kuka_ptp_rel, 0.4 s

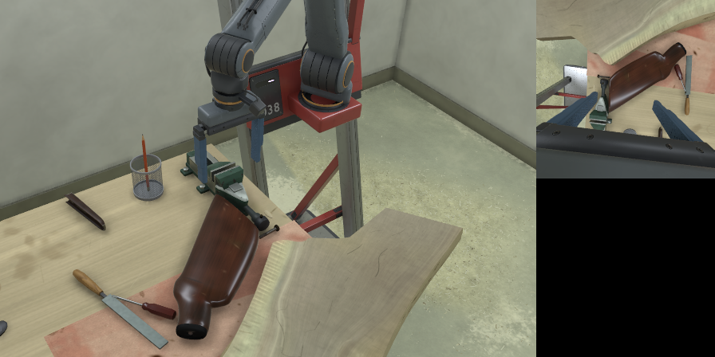R joints 63 14 95 0 71 -63, 302 -491 261, 0 0 -100, 0 -100 0, 128. Torso joints 618. Camera 1248 -1095 1141, -62 47 -63, 58 82 4

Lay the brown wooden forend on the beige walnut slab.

PTP_REL {A1 1.79, A2 0.91, A3 0.08, A4 -0.02, A5 -0.94, A6 -2.28}
GRIP(115.0)
